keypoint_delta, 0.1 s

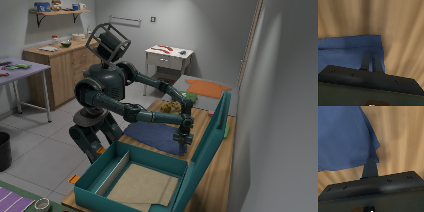R 206 836 1109, 0 100 0, 93 0 -36, 0. L 242 849 1341, 0 100 -1, 84 -1 -54, 10. Base. Camera 1646, 4 45 89, 100 -9 0

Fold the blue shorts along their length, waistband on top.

R521498516495499502503499499 L500501500501500500501500500 B500500500
